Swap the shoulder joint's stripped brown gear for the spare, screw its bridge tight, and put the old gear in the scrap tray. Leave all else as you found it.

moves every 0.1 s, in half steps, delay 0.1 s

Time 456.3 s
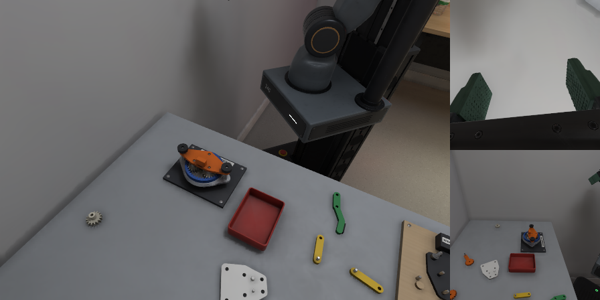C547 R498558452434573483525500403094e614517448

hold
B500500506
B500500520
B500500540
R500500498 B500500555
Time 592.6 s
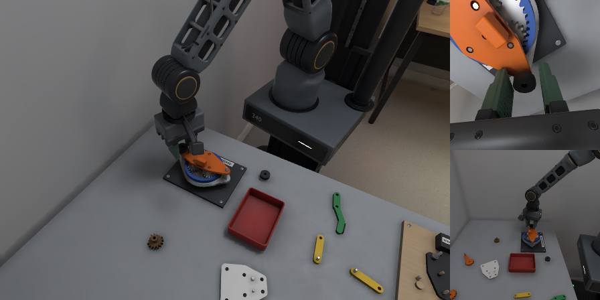C547 R479621366499600500433500426034e529517405

R500500500500384500500
R500500500500384500500
R500500500500384500500
R500498500500388500500
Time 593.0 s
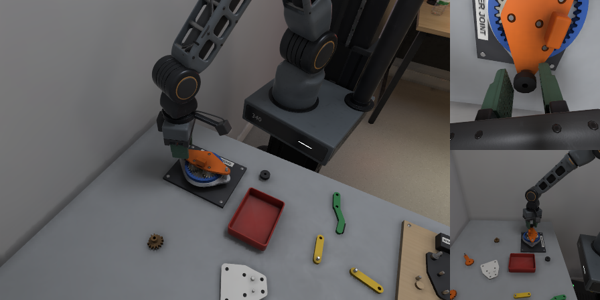C547 R479621366499600500510500400034e529517405

R500498500500422500500
R500500500500466498500
hold
R500500500500500500500
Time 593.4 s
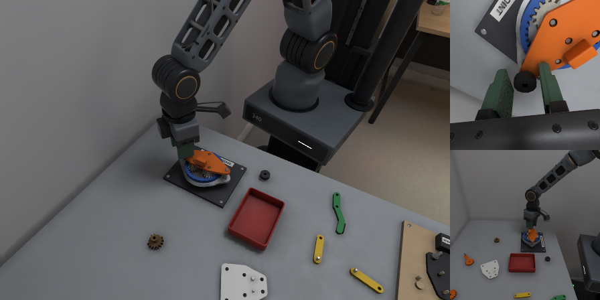C547 R479621365500600500544500410034e529517405

R500500500500500500485
hold
R500498500500502500500
hold
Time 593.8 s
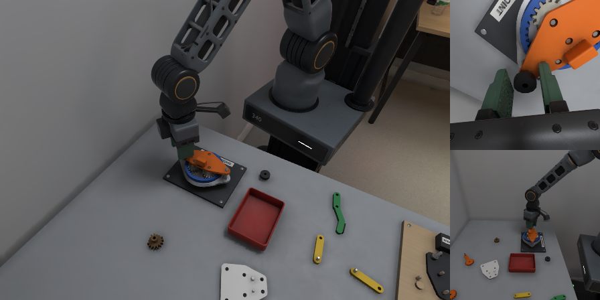C547 R479621365500600500543500410026e529517405

R500498502500506500500
R500498502500540500500
R500498502500582500500
R500498502500608500490
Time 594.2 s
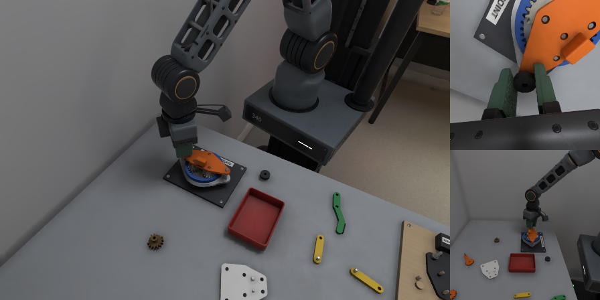C547 R479621365500600500516500401025e529517405

R500498500500616500500
R500498500500616500500
R500498500500616500500
R500498500502616500500
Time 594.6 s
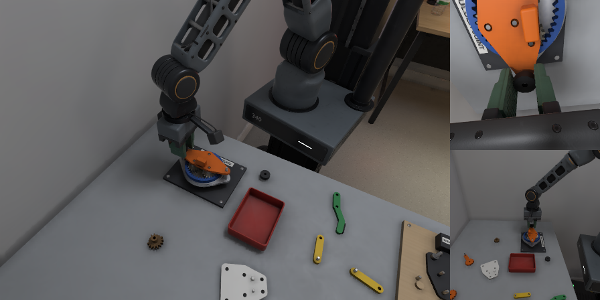C547 R479621366500600500438500421025e529517405

R500498500502616500500
R500498500502616500500
R500498500500614500500
R498498500500614500500
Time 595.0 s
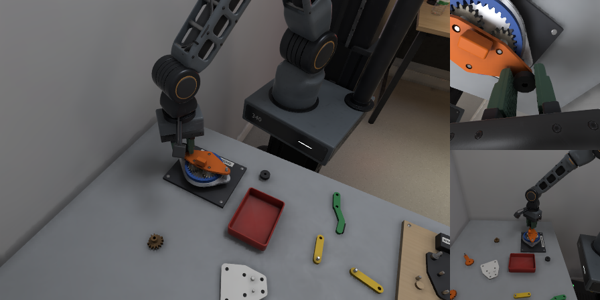C547 R479621366499600500402499483025e529517405

R498498500500616500500
R498498500500616500500
R498498500500616500500
R498498500500616500500
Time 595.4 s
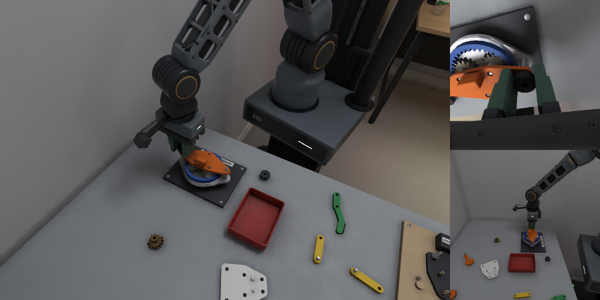C547 R479621366500600500427500568025e529517405

R498498500500616500500
R498498500500616500500
R498498500500616500500
R498500500500616500500
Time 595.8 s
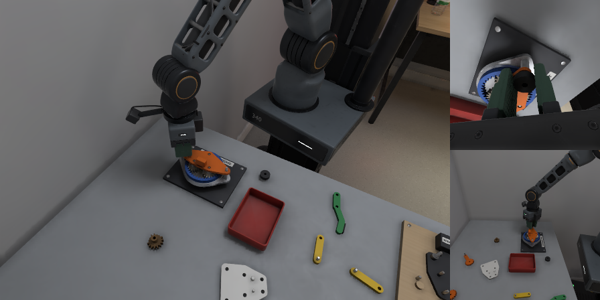C547 R479621365499600500502500600025e529517405

R498500502500616500500
R498500502500616500500
R498500502500616500500
R498500502500616500500
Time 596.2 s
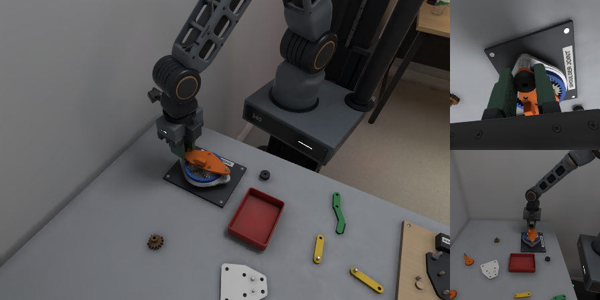C547 R479621365499600500575501566025e529517405

R498500502500616500500
R498500502500614500500
R498500502500614500500
R498500502500616500500
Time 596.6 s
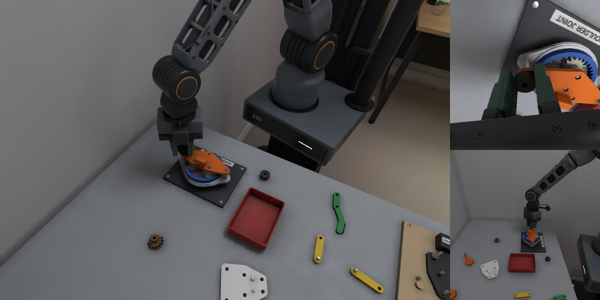C547 R479621365499600500599501490025e529517405

R500500502500614500500
R500500502500578500500
R500500502500534500500
hold
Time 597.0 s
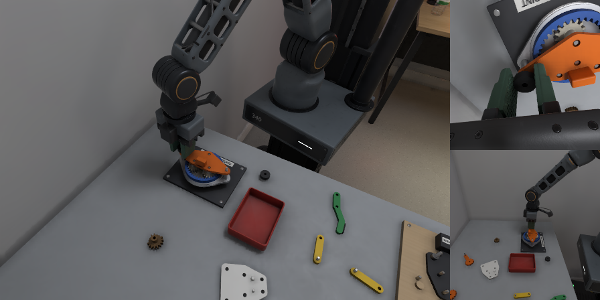C547 R479621365499600500579501438025e529517405

hold
R500500502500500500514
R500500502500500500509
hold
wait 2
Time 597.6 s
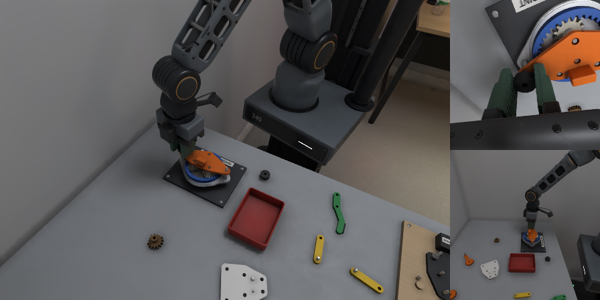C547 R479621365499600500578501438029e529517405

hold
R500500500500496500500
R500500500500462500500
R500500500500418498500
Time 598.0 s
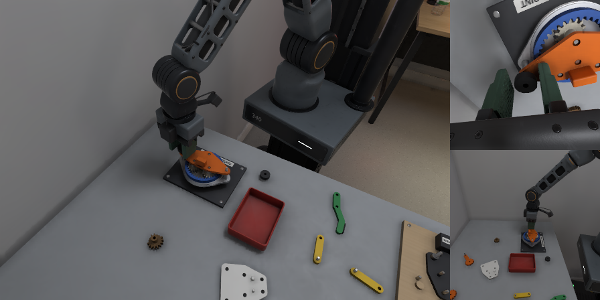C547 R479621366499600500584501446034e529517405

R500500500500392498500
R500500500500384500500
R500500500500384500500
R500498500500384500500
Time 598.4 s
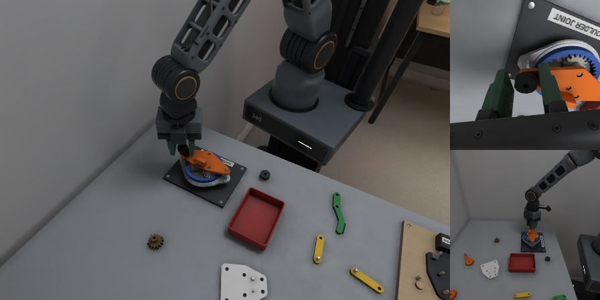C547 R479621366499600500597501523034e529517405

R500500500500384500500
R500500500500384500500
R500500500500384500500
R500500500500384498500
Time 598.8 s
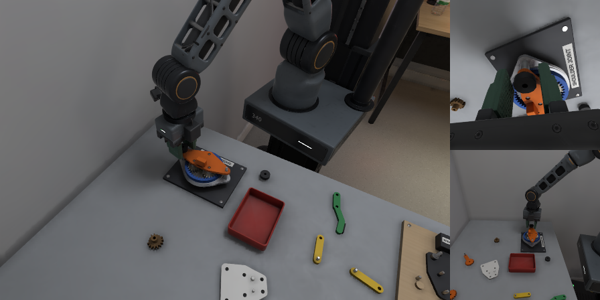C547 R479621366499600500548500588034e529517405

R500500500500384498500
R500500500500384500500
R500500500500384500500
R500500500500384500500
